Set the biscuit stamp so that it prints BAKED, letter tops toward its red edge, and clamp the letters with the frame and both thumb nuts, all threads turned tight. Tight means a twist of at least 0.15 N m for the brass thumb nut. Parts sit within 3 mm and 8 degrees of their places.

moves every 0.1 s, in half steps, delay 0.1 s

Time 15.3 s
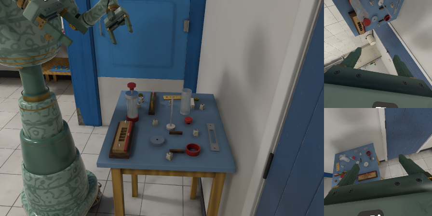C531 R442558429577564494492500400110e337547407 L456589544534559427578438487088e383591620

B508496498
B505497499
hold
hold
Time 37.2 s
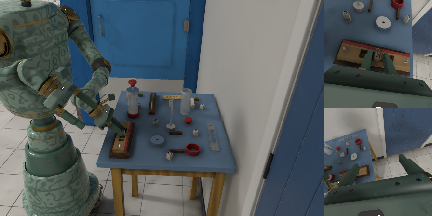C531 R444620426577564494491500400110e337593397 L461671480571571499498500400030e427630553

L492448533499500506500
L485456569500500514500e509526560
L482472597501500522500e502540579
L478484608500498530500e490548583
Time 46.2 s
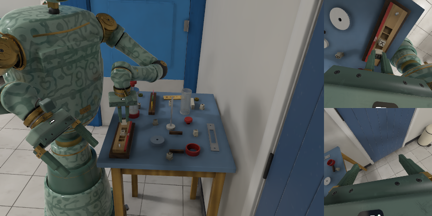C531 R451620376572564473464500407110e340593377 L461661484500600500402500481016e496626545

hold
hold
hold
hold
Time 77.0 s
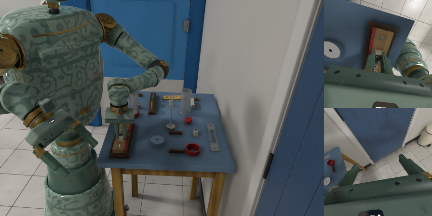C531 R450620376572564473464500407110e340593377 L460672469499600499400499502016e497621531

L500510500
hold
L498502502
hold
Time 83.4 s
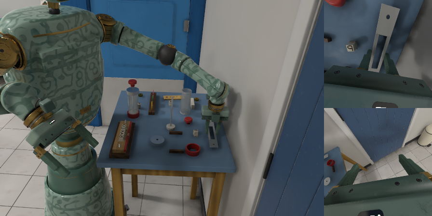C531 R451620376572564473464500407110e340593377 L558676490500600500600500494034e507604539

L422424492500556502500e510466564
L412444491500582502500e506476549
L413462489502594502500e502486534
L415472489500598502500
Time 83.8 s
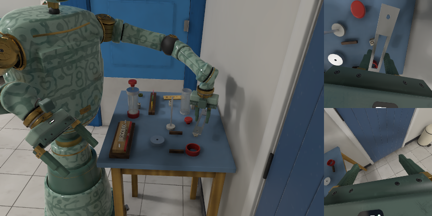C531 R450620376572564473464500407110e340593377 L543660488501600499591499459034e510597553

L415480489500602502500
L415484489502602502500
L413488489502602500500
L413492489500602500500
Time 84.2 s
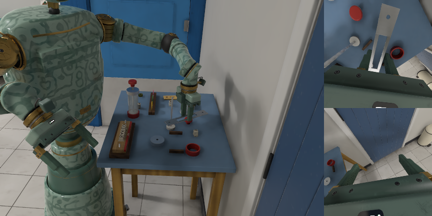C531 R450620376572564473464500407110e340593377 L524656486500600500535500406034e509598557

L411494489500602502500
L413496489500600502500
L413498489500600500500
L415500489502600500500
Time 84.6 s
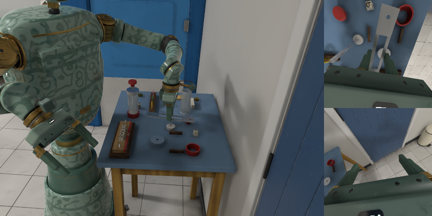C531 R450620376572564473464500407110e340593377 L508655484500600499472499404034e509600557

L413502489502600500500
L415504489500598500500
L413506489500598500500
L407510488500592502500
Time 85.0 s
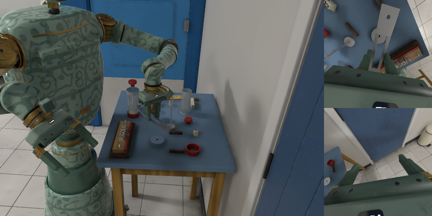C531 R450620376572564473464500407110e340593377 L490656482501600499415500447034e508604553

L397516487502576502500
L397526487500552500500e480542447
L407538488
L433542492500506500500
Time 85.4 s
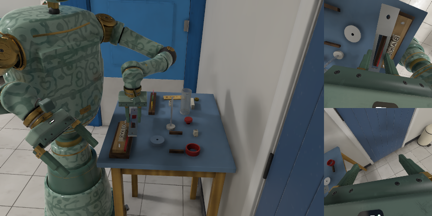C531 R450620376572564473464500407110e340593377 L470660480500600500400500499034e505611543

L462536495
L486524500
hold
hold
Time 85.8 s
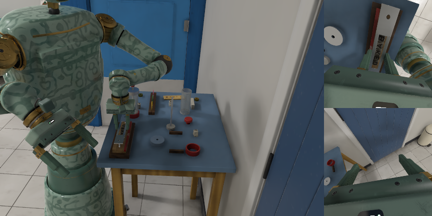C531 R450620376572564473464500407110e340593377 L460667479500600500400500502034e501618538

L500498500
hold
hold
L502502500499500512500
L504506500499500522500
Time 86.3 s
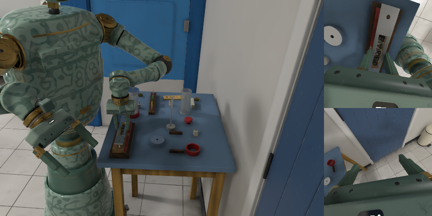C531 R450620376572564473464500407110e340593377 L460668479498600499400498502034e501618540

L504508500501500526500
L502508500499500522500
L498506500500500514500
L498504502
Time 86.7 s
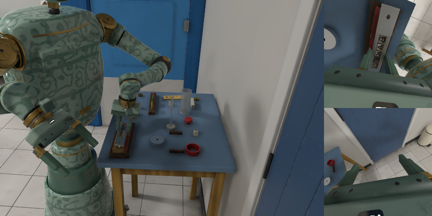C531 R450620376572564473464500407110e340593377 L461669479483599499401483502034e500621544

L496502501
L494502501498500498500
L496502500497500492500
L498504500498500484500
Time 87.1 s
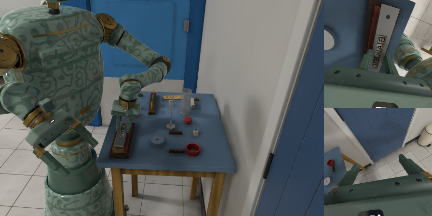C531 R450620376572564473464500407110e340593377 L460670479483599500401483502034e500621544

L500506500499498476500
L500508500499500474500
L500506498500500484500
hold
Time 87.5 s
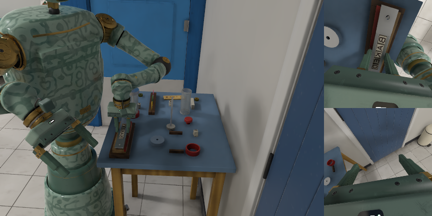C531 R450620376572564473464500407110e340593377 L460671479499600500400499502035e500620540

hold
L500506500
L500512500
L500514500
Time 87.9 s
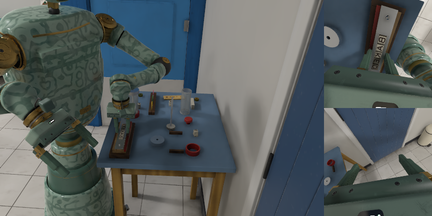C531 R450620376572564473464500407110e340593377 L460671479500600500400500502035e500620539

L500516500
L500518500
L500520500
hold
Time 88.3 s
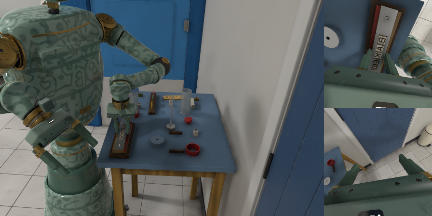C531 R450620376572564473464500407110e340593377 L460672479500600499400500502035e499621540

hold
hold
L500492500e500500500
L500472500e507486495
L500466500
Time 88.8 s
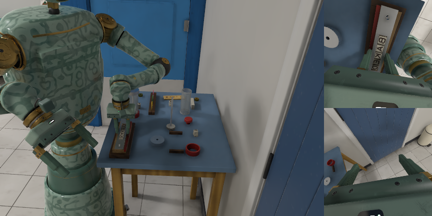C531 R450620376572564473464500407110e340593377 L460671479500600500400500502034e499621540

L500474500
L500486502
hold
L500496500
